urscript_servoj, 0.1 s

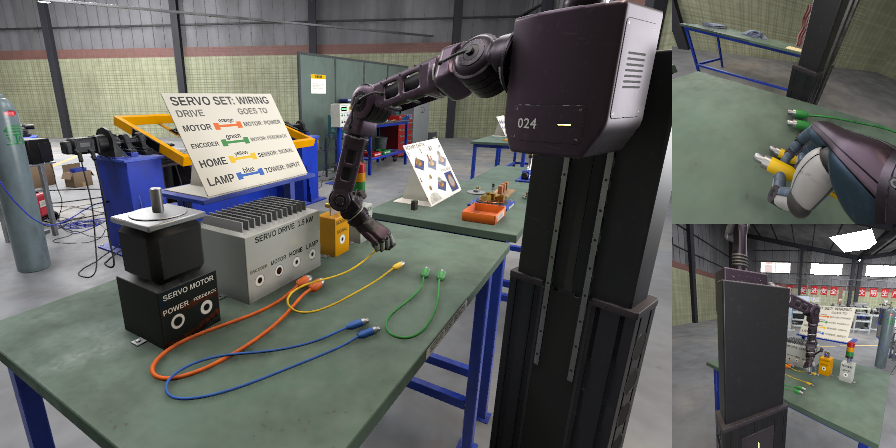R joints 28 81 -108 72 133 -55 -135, 33 -476 50, -43 -18 -88, -25 96 -8, 4, tips 15 25 91, 15 48 92, 5 37 54, -8 33 49, -18 33 44. Torso joints 869. Base. Camera 808 360 471, -56 -78 -29, -81 59 -1
servoj([0.4873, 1.4133, -1.8866, 1.2603, 2.3224, -0.9622, -2.3612])
rq_move(241)
set_thumb([0.015, 0.025, 0.091])
set_index([0.015, 0.048, 0.092])
set_middle([0.005, 0.037, 0.054])
set_ring([-0.008, 0.033, 0.049])
set_little([-0.018, 0.033, 0.044])
set_torso([0.869])
set_base([0.000, 0.000, 0.0000])

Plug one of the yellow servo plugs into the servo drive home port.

servoj([0.5221, 1.4200, -1.8865, 1.3004, 2.2341, -0.9589, -2.3113])
rq_move(255)
set_thumb([0.015, 0.039, 0.084])
set_index([0.018, 0.033, 0.082])
set_middle([0.005, 0.038, 0.053])
set_ring([-0.008, 0.034, 0.048])
set_little([-0.018, 0.034, 0.043])
set_base([0.000, 0.000, 0.0002])
